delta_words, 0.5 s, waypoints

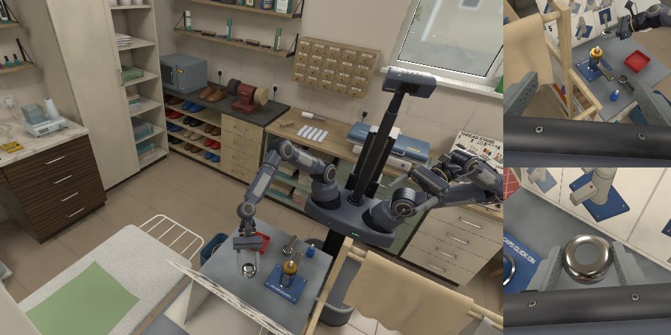R 69 907 615, 11 62 -78, -99 0 -13, 55. L 568 565 690, -80 53 -29, -34 0 94, 110. Base. Camera 993, 5 58 81, 100 -9 0

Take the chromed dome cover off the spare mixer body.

R left 8 down 68 tipaway 0 close 10 L right 1 away 1 B500500500
